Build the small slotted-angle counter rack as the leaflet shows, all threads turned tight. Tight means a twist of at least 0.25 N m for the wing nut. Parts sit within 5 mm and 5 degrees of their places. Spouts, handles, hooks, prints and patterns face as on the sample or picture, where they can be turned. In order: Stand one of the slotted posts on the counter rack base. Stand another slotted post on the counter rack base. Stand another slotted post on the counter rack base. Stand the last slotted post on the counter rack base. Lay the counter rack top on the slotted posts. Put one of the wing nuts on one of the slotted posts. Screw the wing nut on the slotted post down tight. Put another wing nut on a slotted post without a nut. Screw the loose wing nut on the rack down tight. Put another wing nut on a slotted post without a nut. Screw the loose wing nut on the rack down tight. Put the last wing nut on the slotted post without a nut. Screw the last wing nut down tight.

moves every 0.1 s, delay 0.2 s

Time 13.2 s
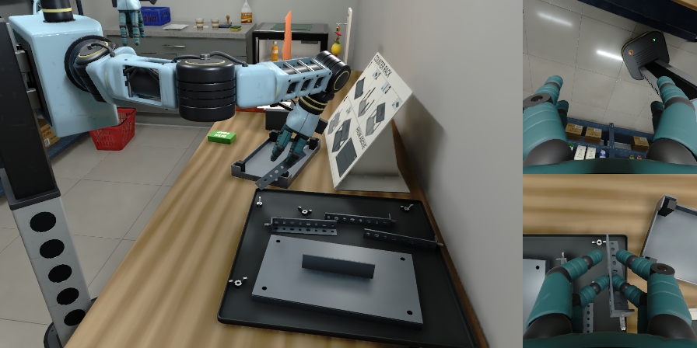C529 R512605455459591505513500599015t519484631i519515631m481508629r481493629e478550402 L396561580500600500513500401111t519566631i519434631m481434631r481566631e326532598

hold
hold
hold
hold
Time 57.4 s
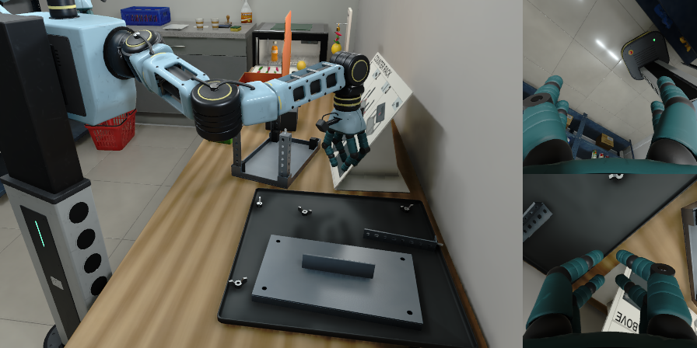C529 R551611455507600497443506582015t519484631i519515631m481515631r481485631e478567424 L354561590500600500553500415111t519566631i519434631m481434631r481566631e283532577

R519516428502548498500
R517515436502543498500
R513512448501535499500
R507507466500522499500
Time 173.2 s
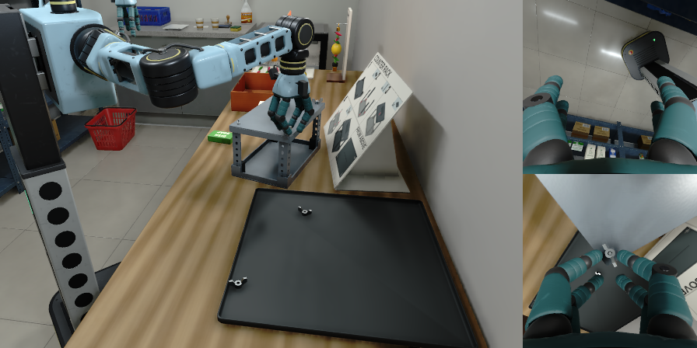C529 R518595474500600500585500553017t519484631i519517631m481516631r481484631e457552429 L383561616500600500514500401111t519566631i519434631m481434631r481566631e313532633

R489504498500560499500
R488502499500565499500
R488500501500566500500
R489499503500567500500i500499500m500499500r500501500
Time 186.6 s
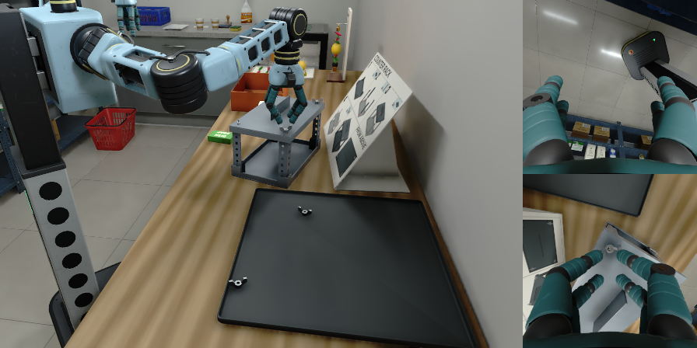C529 R514591483500600500402500480016t519484631i519516631m481516631r481484631e460556432 L383561616500600500514500401111t519566631i519434631m481434631r481566631e313532633

R492505491500430501500
R494510490500429501500
R496513493500454500500
R499512499500498500500
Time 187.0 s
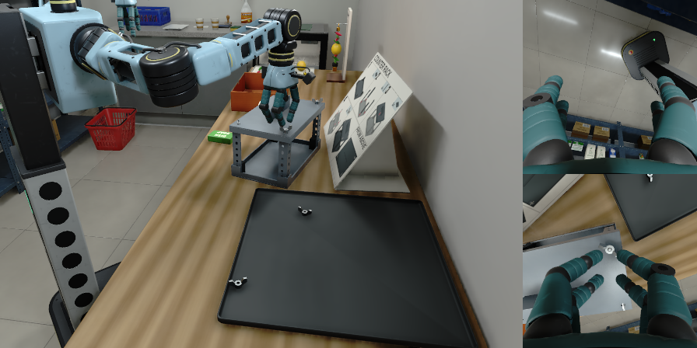C529 R511592480500600500448500414016t519484631i519516631m481516631r481484631e457551428 L383561616500600500514500401111t519566631i519434631m481434631r481566631e313532633

R501508505500539500500
R503504509500561500500
R505501509500569499500
R507500508500570499500
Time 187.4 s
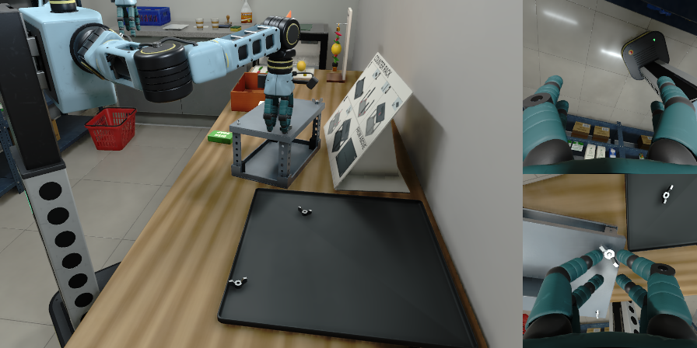C529 R511596479500600499467499406016t519484631i519516631m481516631r481484631e456550428 L383561616500600500514500401111t519566631i519434631m481434631r481566631e313532633

R509500505500571499500
R510500503500571500500i500499499
R510500501500571500500
R510500499500571500500
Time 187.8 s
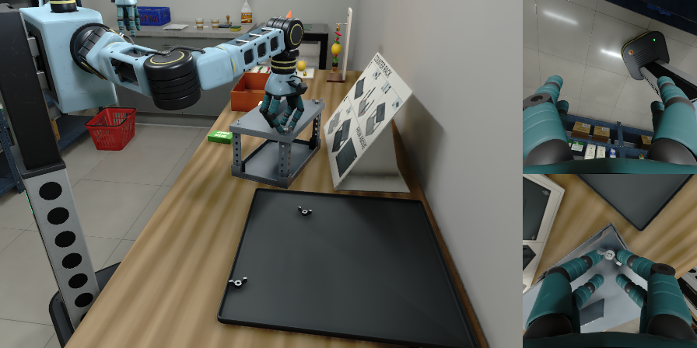C529 R513596482500600500413500450017t519484631i519517632m481516631r481484631e459554430 L383561617500600500514500401111t519566631i519434631m481434631r481566631e313532633

R509500496500571499500
R508499494500570499500
R507499492500570499500
R506499491500570500500
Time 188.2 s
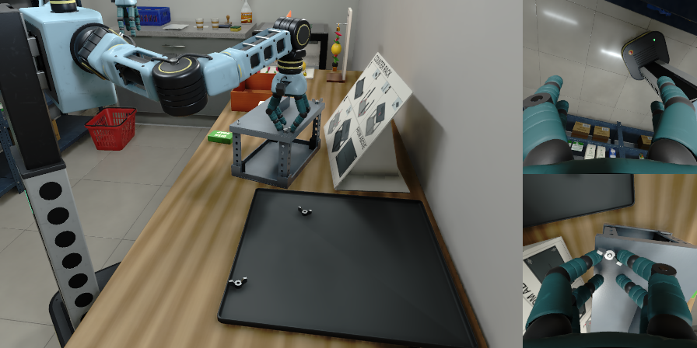C529 R517596482500600500405500531017t519484631i519517631m481516631r481484631e461558433 L383561617500600500514500401111t519566631i519434631m481434631r481566631e313532633

R504499490500571500500
R501499489500571500500
R499499488500571500500
R496499489500571500500
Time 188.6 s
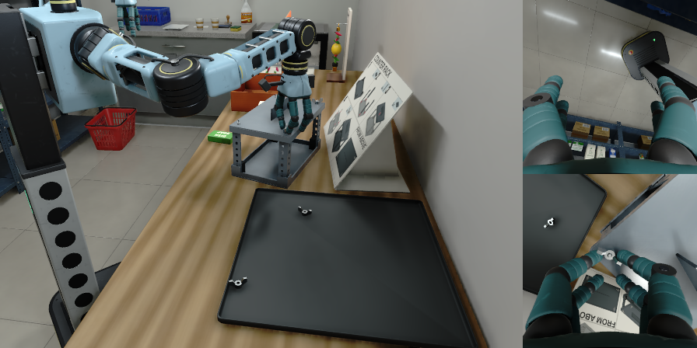C529 R520596479500600500468500595017t519484631i519517631m481516631r481484631e461558433 L383561616500600500514500401111t519566631i519434631m481434631r481566631e313532633

R496499491500558500500t500501500i500498500
R496499495500536500500
R498499497
hold
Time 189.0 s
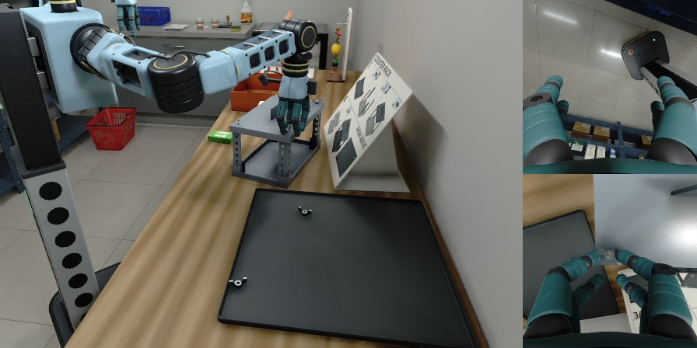C529 R519596476500600500546500589017t519484631i519516631m481516631r481484631e459555431 L383561616500600500514500401111t519566631i519434631m481434631r481566631e313532633

hold
hold
R500497503500477499500
R501495507500454500500
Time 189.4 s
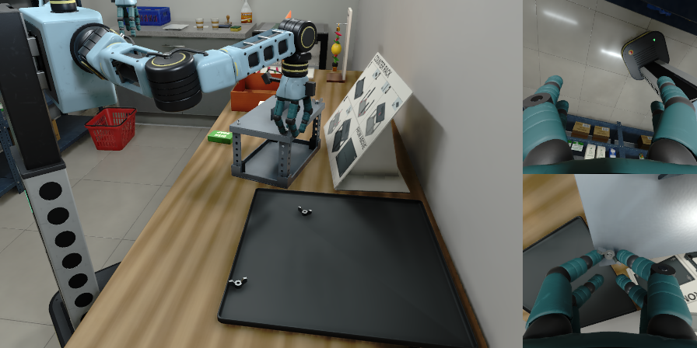C529 R519596475500600500558500582016t519484631i519516631m481516631r481484631e459555430 L383561617500600500514500401111t519566631i519434631m481434631r481566631e313532633

R501492510500437500500e508508508
R500491511500432500500i500500499
R498490511500430500500i500501500
R496489511500429500500
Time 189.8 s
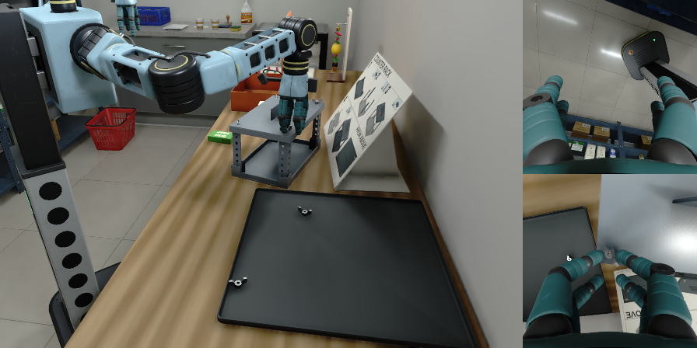C529 R520595477500600500520500598015t519484631i519515631m481516631r481484631e460556432 L383561616500600500514500401111t519566631i519434631m481434631r481566631e313532633

R494491510500429500500
R491493508500430500500
R490496506500430500500
R488498504500430500500
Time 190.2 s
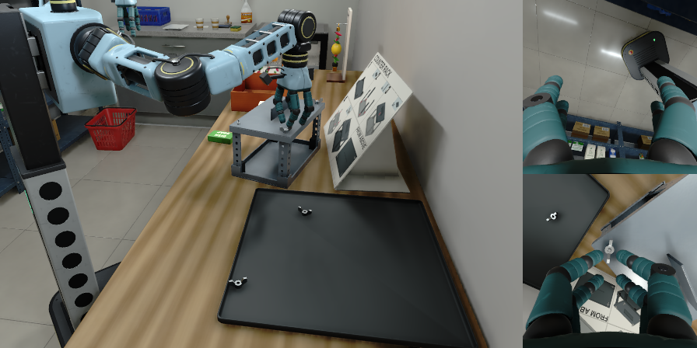C529 R519592481500600500441500581015t519484631i519516631m481516631r481484631e462558434 L383561616500600500514500401111t519566631i519434631m481434631r481566631e313532633

R488499502500429500500
R488499500500429500500
R488500498500429500500
R488500495500430500500
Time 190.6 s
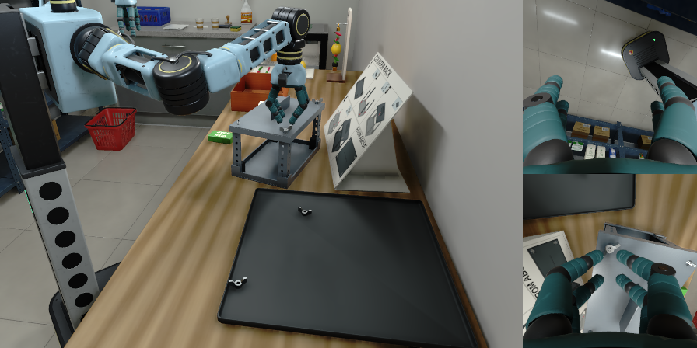C529 R516591482500600499402500522015t519484631i519516631m481516631r481484631e461557433 L383561616500600500514500401111t519566631i519434631m481434631r481566631e313532633

R489500494500430501500
R491502492500430501500
R493507490500430501500
R495513490501437500500
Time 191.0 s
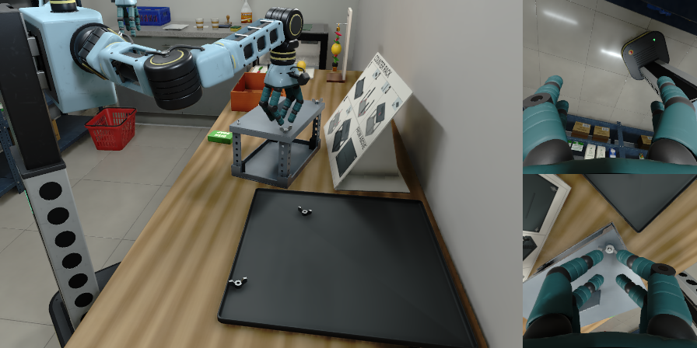C529 R512591481500600499424500435015t519484631i519516631m481516631r481484631e458553430 L383561616500600500514500401111t519566631i519434631m481434631r481566631e313532633

R497514496501475500500
R500511503500519500500t500499500
R503506508500553500500
R505502509500566500500
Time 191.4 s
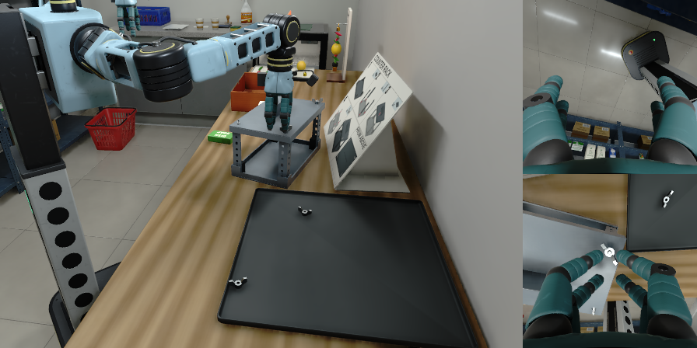C529 R511594479500600500481500402015t519484631i519516631m481516631r481484631e455549427 L383561616500600500514500401111t519566631i519434631m481434631r481566631e313532633

R506500508500570499500
R507500506500570499500
R509500504500571499500t500501500
R510500503500571500500
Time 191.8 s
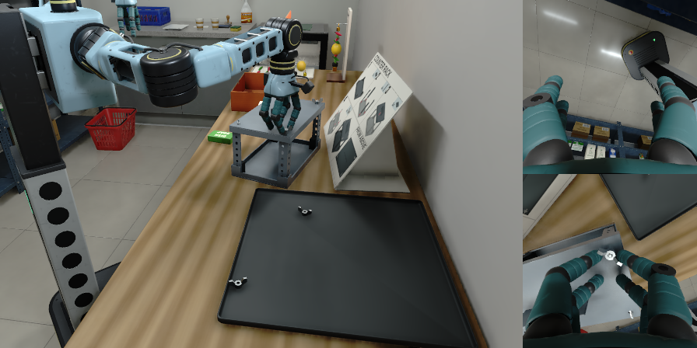C529 R512597481500600500425500433017t519483631i519516631m481516631r481484631e457553429 L383561617500600500514500401111t519566631i519434631m481434631r481566631e313532633

R510499500500571500500
R510499498500571500500
R509499495500570500500
R508500494500570500500i500499500
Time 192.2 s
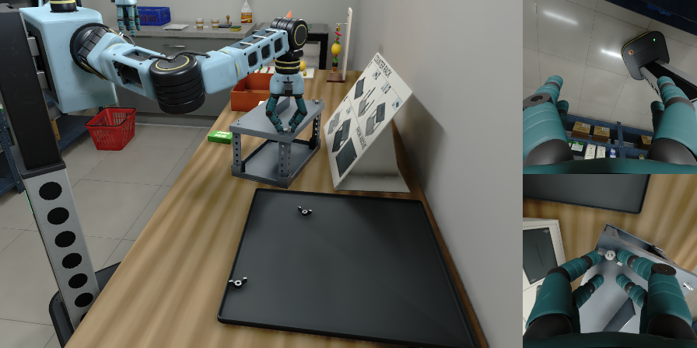C529 R516597482500600500401500511017t518484631i519517631m481516631r481484631e460557432 L383561616500600500514500401111t519566631i519434631m481434631r481566631e313532633

R506500492500570500500
R504499490499571499500
R502499489499571499500
R500499489500571499500
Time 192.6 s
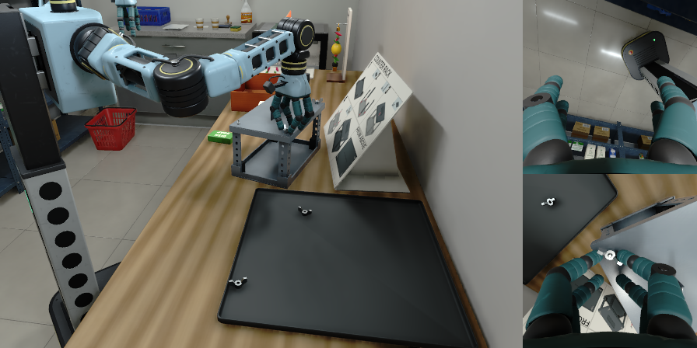C529 R519597481499600500440500580016t518484631i519516631m481516631r481484631e461558433 L383561616500600500514500401111t519566631i519434631m481434631r481566631e313532633

R498499489500571500500i500499499
R496499489500567500500
R497499493500547500500
R498499496500525500500
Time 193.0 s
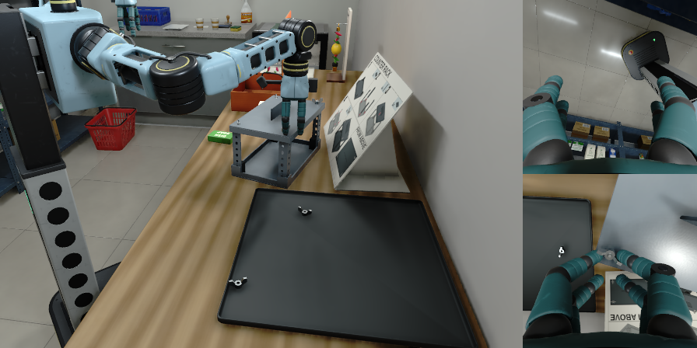C529 R520597477500600500519500598016t518484631i519516631m481516631r481484631e460556432 L383561616500600500514500401111t519566631i519434631m481434631r481566631e313532633

R498499499500509500500t500501499i500499500
hold
hold
hold
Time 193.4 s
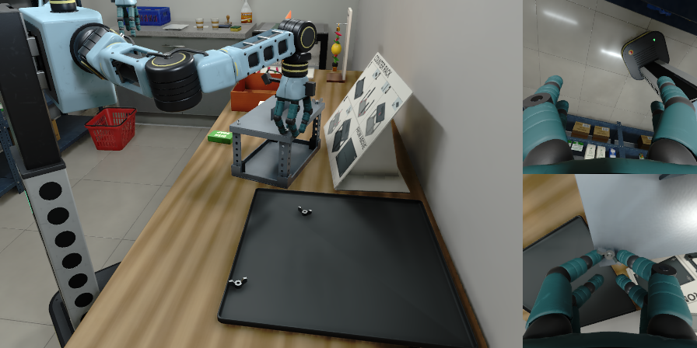C529 R519597475500600500558500582016t518484631i519516631m481516631r481484631e459555430 L383561616500600500514500401111t519566631i519434631m481434631r481566631e313532633

R500497503500477500500
R502495507500454500500t501502500
R502492510500436500500t501501500e508508508
R500490511500431500500
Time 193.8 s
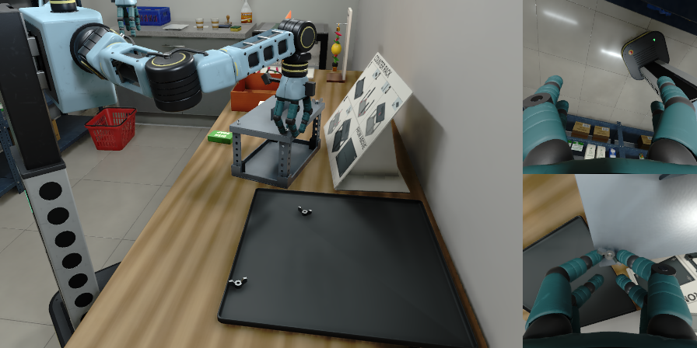C529 R519596475500600500553500585016t518484631i519516631m481516631r481484631e459555430 L383561616500600500514500401111t519566631i519434631m481434631r481566631e313532633

R497489511500430500500t500499500
R495489510500430500500i500501500
R493491509500430500500
R492494508500429500500
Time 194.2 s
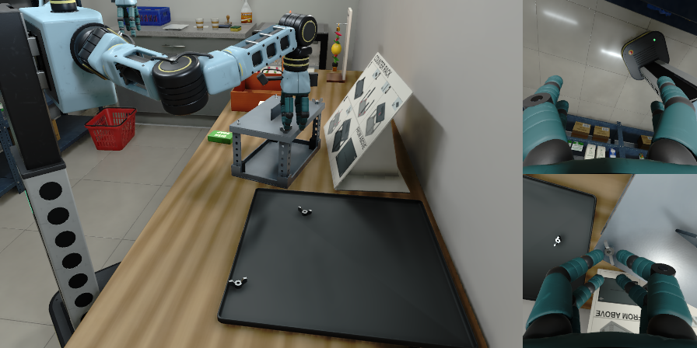C529 R520594479500600500479500598015t519485631i519516631m481516631r481484631e461557433 L383561617500600500514500401111t519566631i519434631m481434631r481566631e313532633

R490496507500429500500
R489498505500429500500
R488499502500430500500
R488499500500430500500
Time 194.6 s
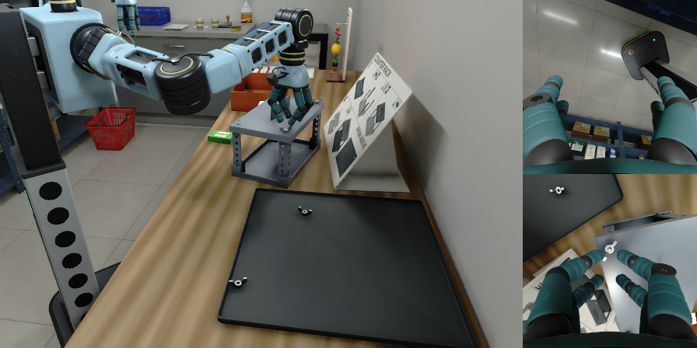C529 R518591482500600500414500551016t519484631i519516631m481516631r481484631e462557434 L383561616500600500514500401111t519566631i519434631m481434631r481566631e313532633

R488499498500430501500
R488499495500430501500
R489500494500429500500
R491502491500429500500
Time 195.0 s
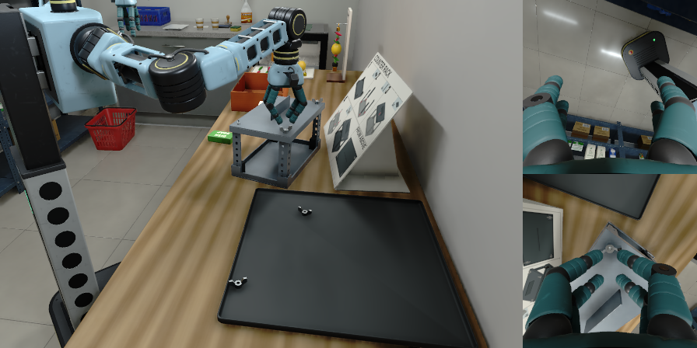C529 R514591482500600500404500471016t519484631i519517631m481516631r481484631e460555432 L383561616500600500514500401111t519566631i519434631m481434631r481566631e313532633

R493508490500429500500
R495513490500437501500
R497514496500476500500
R500511503500520500500
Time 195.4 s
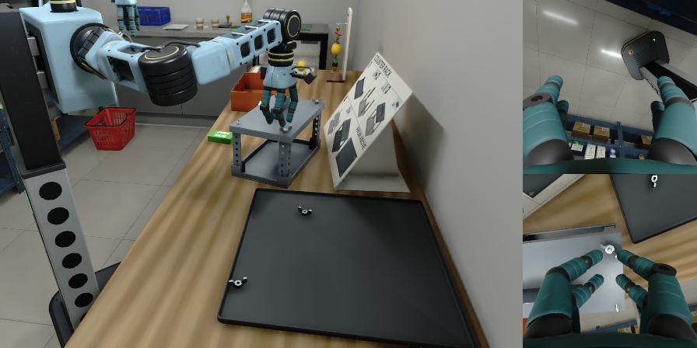C529 R511592480500600500457500410016t519484631i519517631m481516631r481484631e456551428 L383561616500600500514500401111t519566631i519434631m481434631r481566631e313532633

R503506508500553500500
R505503509500566500500
R506501508500570499500
R507500506500570499500i500499500
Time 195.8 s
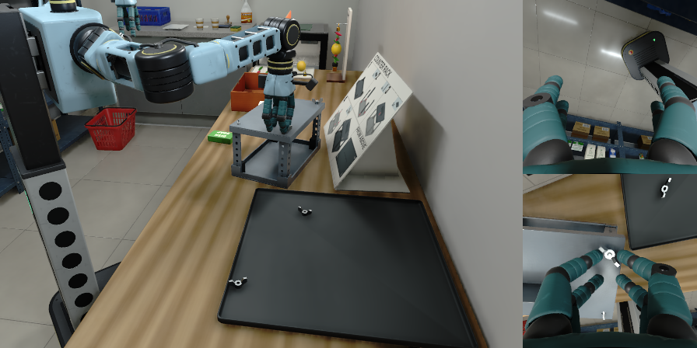C529 R511596480500600499457499409016t519484631i519517631m481516631r481484631e456551428 L383561616500600500514500401111t519566631i519434631m481434631r481566631e313532633

R509499504500570499500
R510499502500570500500t499500501
R510500500500571500500
R510500498500571500500
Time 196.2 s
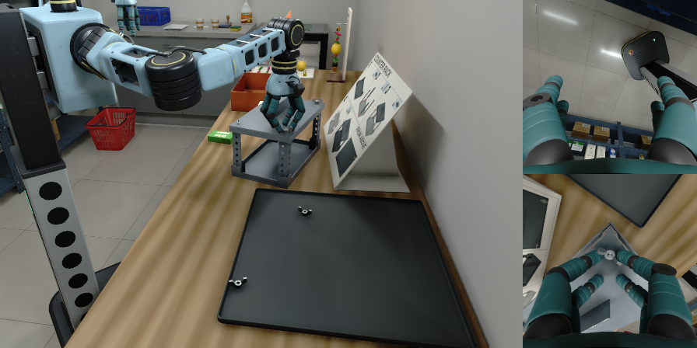C529 R514597482500600500405500469017t519484631i519517631m481516631r481484631e459555431 L383561617500600500514500401111t519566631i519434631m481434631r481566631e313532633

R509500495500571499500t500501500
R508499494500570499500i500498500
R506499492500570499500
R504500491500570500500
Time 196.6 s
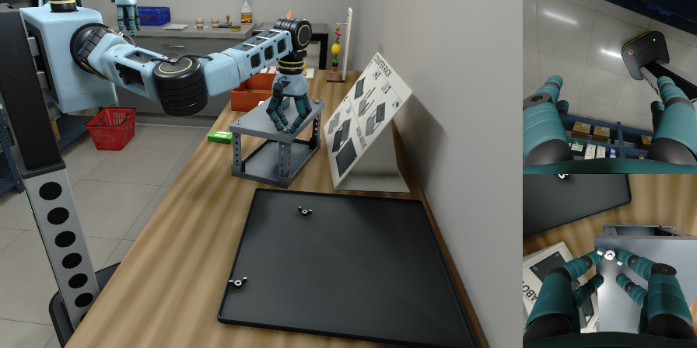C529 R517597482499600500409500540017t518483632i519517631m481516631r481484631e461558433 L383561616500600500514500401111t519566631i519434631m481434631r481566631e313532633

R502500489500570500500t501501499
R501499489500570500500
R498499488500571500500
R496499489500567500500i500499499
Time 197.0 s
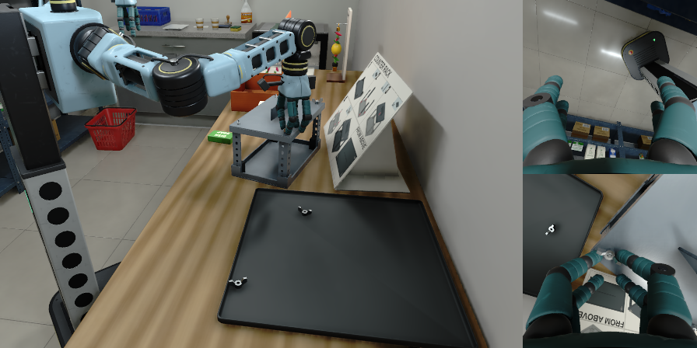C529 R520597479500600500468500595017t518484632i519516631m481516631r481484631e461558433 L383561616500600500514500401111t519566631i519434631m481434631r481566631e313532633

R496499492500548500500
hold
R498499499500509500500
hold
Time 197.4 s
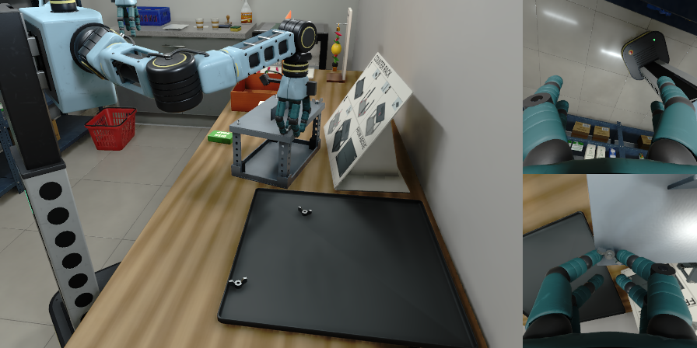C529 R519597475500600500551500586017t519484631i519516631m481516631r481484631e459555430 L383561616500600500514500401111t519566631i519434631m481434631r481566631e313532633

Rt500502500
hold
R499498502500487500500
R501496505500465500500
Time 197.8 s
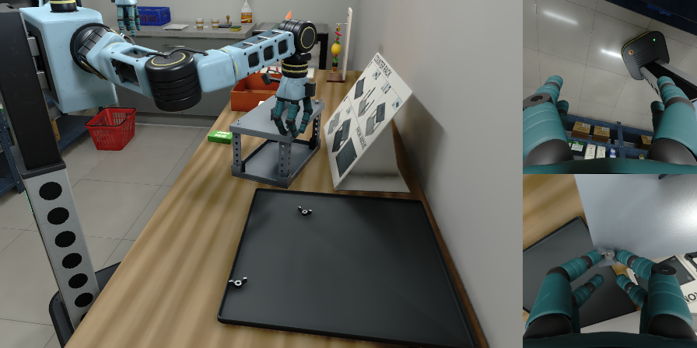C529 R519597475500600500558500582016t519484631i519516631m481516631r481484631e459554430 L383561616500600500514500401111t519566631i519434631m481434631r481566631e313532633

R502493508500445500500
R501491510500435500500t500500499e508507508
R499490511500431500500t500499500i500500501
R496489511500430500500
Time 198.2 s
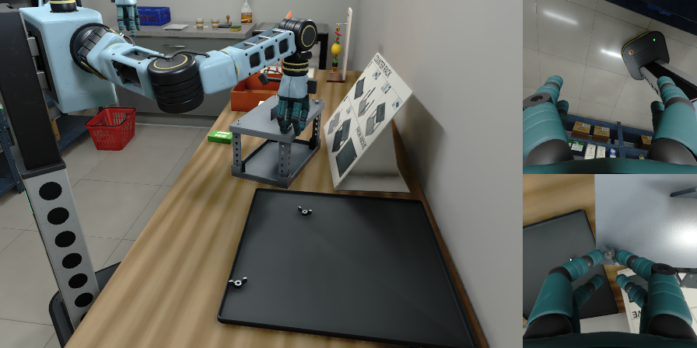C529 R519596476500600500538500593014t519485631i519516631m481516631r481484631e460556432 L383561616500600500514500401111t519566631i519434631m481434631r481566631e313532633

R494490510500429500500
R492492509500430500500
R491495507500430500500
R489497506500430500500
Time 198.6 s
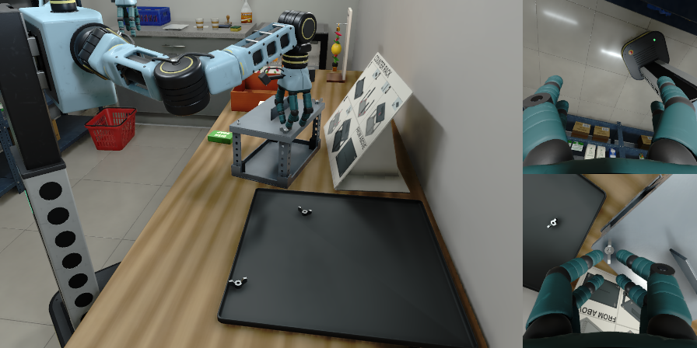C529 R519592480500600500450500587015t519484631i519516631m481516631r481484631e462557434 L383561616500600500514500401111t519566631i519434631m481434631r481566631e313532633

R488499503500429500500
R488499501500429500500
R488499499500429500500
R488499497500430500500
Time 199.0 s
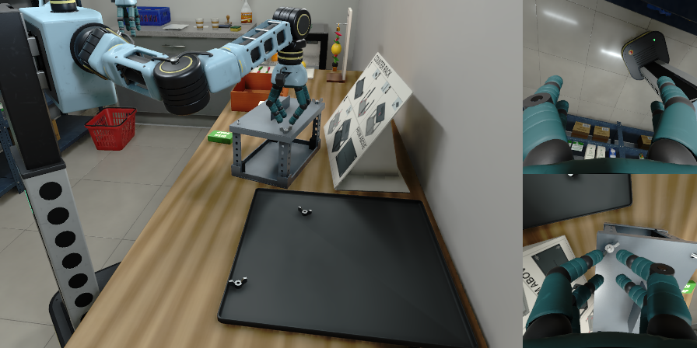C529 R516591482500600499402500522015t519484631i519516632m481516631r481484631e461557433 L383561617500600500514500401111t519566631i519434631m481434631r481566631e313532633

R489500494500430501500
R490501492500430501500
R492505491500429501500
R494511490501429500500
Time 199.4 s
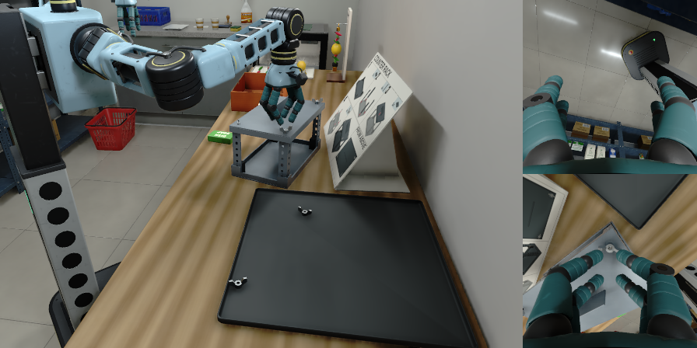C529 R513591482500600499413500451015t519484631i519516632m481516631r481484631e459554430 L383561616500600500514500401111t519566631i519434631m481434631r481566631e313532633

R496513493501454500500
R499512499500499500500
R501508505500539500500
R504505509500561500500
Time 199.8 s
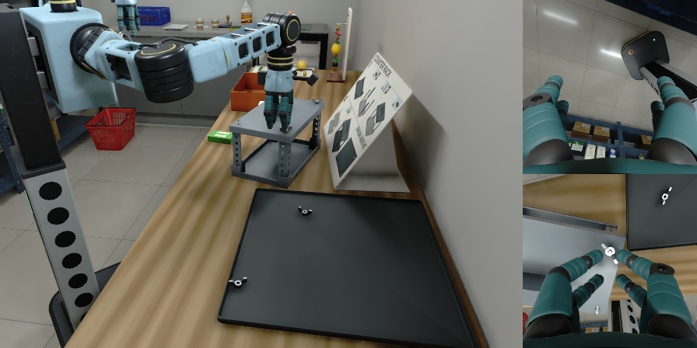C529 R511594479500600500482500402015t519484631i519516632m481516631r481484631e455549427 L383561616500600500514500401111t519566631i519434631m481434631r481566631e313532633

R505502509500568499500
R507500508500570499500
R508500505500571499500i500500499
R509500503500571500500
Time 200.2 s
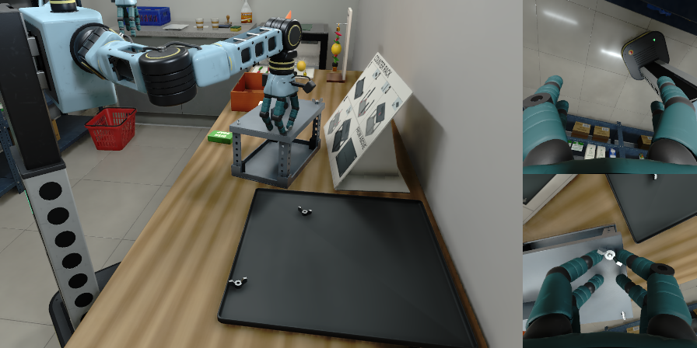C529 R512597481500600500433500426016t519484631i519516632m481516631r481484631e457552429 L383561617500600500514500401111t519566631i519434631m481434631r481566631e313532633

R510500501500571500500
R510499499500571500500
R510499497500571499500
R508499495500570499500
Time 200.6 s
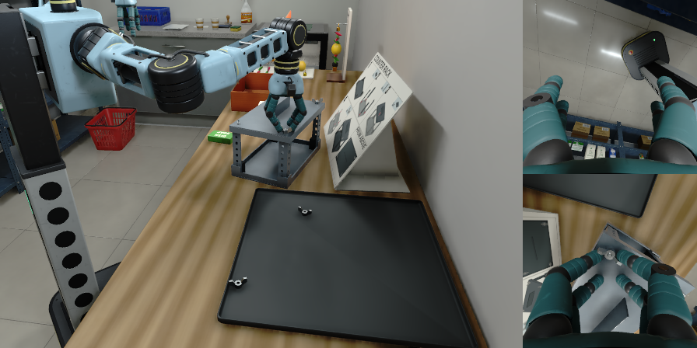C529 R515597482500600500401500489016t519484631i519516631m481516631r481484631e460556432 L383561616500600500514500401111t519566631i519434631m481434631r481566631e313532633

R507499493500570500500
R505499491500571500500
R504499490500571500500
R501499489500571500500
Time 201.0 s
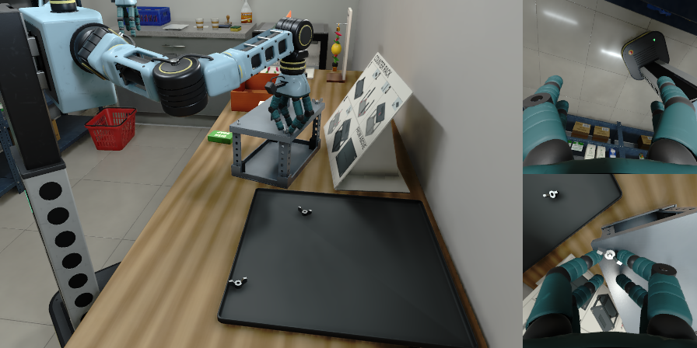C529 R518597481500600500425500566017t519484631i519517631m481516631r481484631e461558433 L383561616500600500514500401111t519566631i519434631m481434631r481566631e313532633

R499499489500571500500i500499500
R497499489500571500500
R496499491500559500500
R497499495500537499500
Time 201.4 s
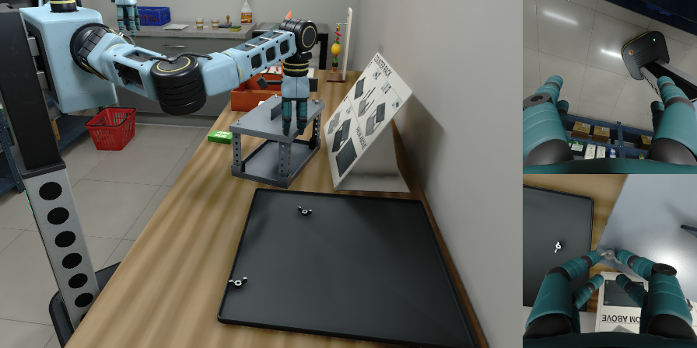C529 R520597478500600500498500600017t518483631i519517631m481516631r481484631e460557432 L383561616500600500514500401111t519566631i519434631m481434631r481566631e313532633

Rt501502499
Ri500498499
hold
Rt502503499i500497499
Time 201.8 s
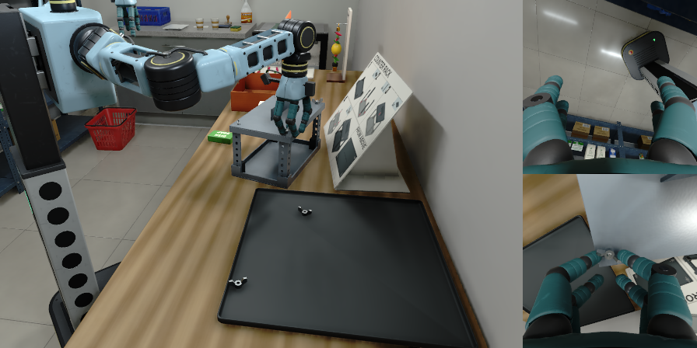C529 R519597475500600500556500583018t517483632i519517631m481516631r481484631e458554430 L383561616500600500514500401111t519566631i519434631m481434631r481566631e313532633

R500499500500497500500
R501497503500478500500t502504499
R502494507500456500500t502504499
R501491510500440500500t502504499e509507508
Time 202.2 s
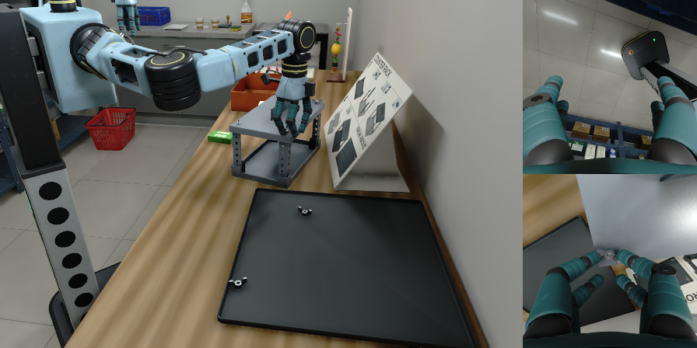C529 R519597475500600500554500584018t518482631i519517631m481516631r481484631e458554430 L383561616500600500514500401111t519566631i519434631m481434631r481566631e313532633

R500489511500433500500
R497489511500431500500t500501500i500501500
R495489510500430500500t499498501
R493491509500429500500
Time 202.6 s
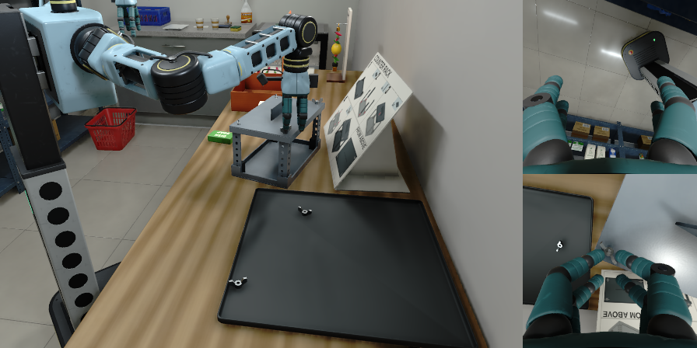C529 R520594478500600500489500599012t520486630i519514630m481516631r481484631e461556432 L383561616500600500514500401111t519566631i519434631m481434631r481566631e313532633

R492494508500429500500
R490497506500429500500
R489498505500430500500
R488499502500430500500
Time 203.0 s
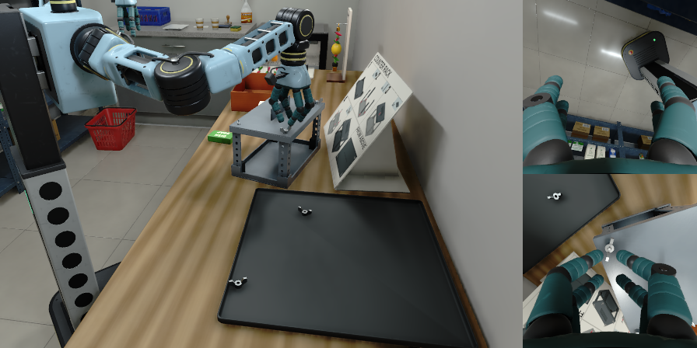C529 R518591482500600500419500559015t519484631i519516631m481516631r481484631e462557434 L383561616500600500514500401111t519566631i519434631m481434631r481566631e313532633

R487499500500430500500
R488500498500430500500
R488500496500429500500
R490500494500429500500
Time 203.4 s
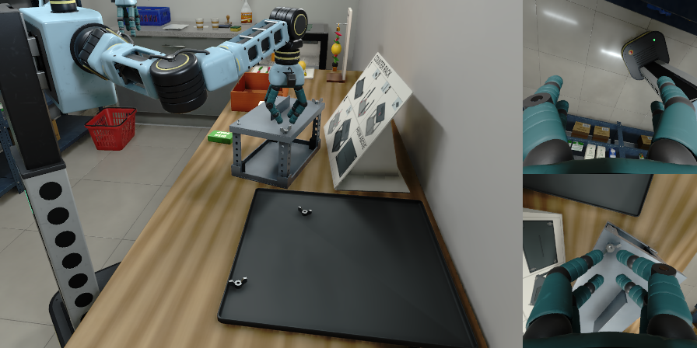C529 R514591482500600500402500481015t519484631i519516631m481516631r481484631e461556432 L383561616500600500514500401111t519566631i519434631m481434631r481566631e313532633

R491502491500429500500
R493507490500430500500
R494513490500435500500
R496514493
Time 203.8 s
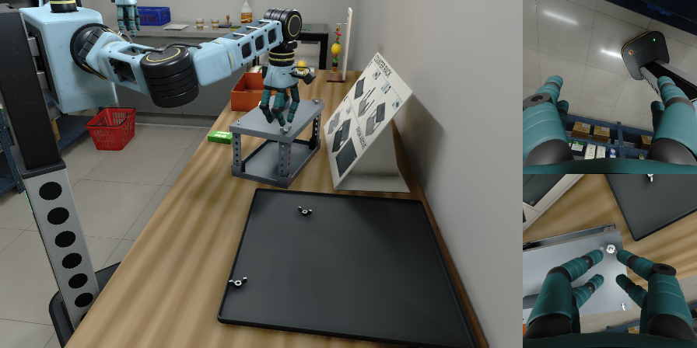C529 R511592480500600500449500414015t519484631i519516631m481516631r481484631e457552429 L383561616500600500514500401111t519566631i519434631m481434631r481566631e313532633

R498511498500487500500
R500506502500517500500
R501503506500537500500
R502500507500548500500
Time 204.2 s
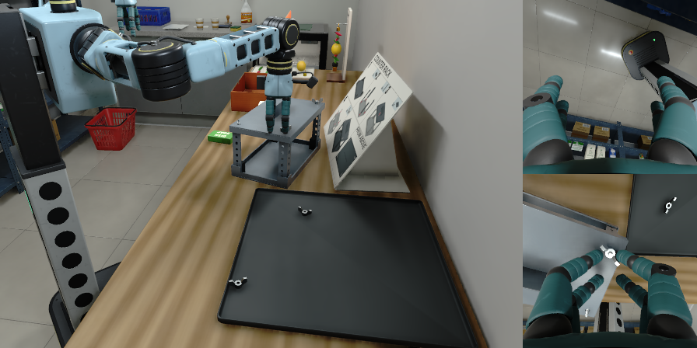C529 R510596478500600500490500400015t519484631i519516631m481516631r481484631e455549427 L383561616500600500514500401111t519566631i519434631m481434631r481566631e313532633

R503499507500552500500
R504499507500553500500
R504499506500550499500
R502500504500536499500t501501499i500498500
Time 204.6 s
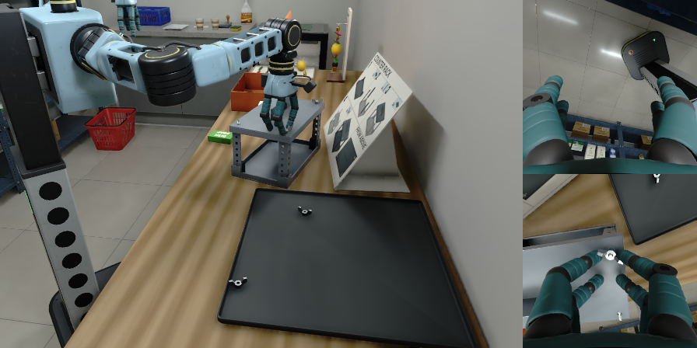C529 R512597481500600500439499421018t518483632i519518631m481516631r481484631e457551428 L383561616500600500514500401111t519566631i519434631m481434631r481566631e313532633

Ri500497500
hold
Rt502502499i500497500
Rt502503499i500497500
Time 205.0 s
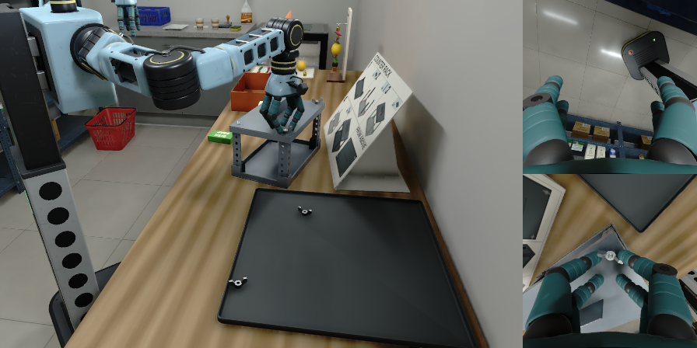C529 R513597481500600499415500448019t517482631i519518631m481516631r481484631e458554430 L383561616500600500514500401111t519566631i519434631m481434631r481566631e313532633

hold
R497497501500493500500t503504499i500496499
R495494499501477500500
R494487497501462500500t503504499
R493479495500453500500t503504499
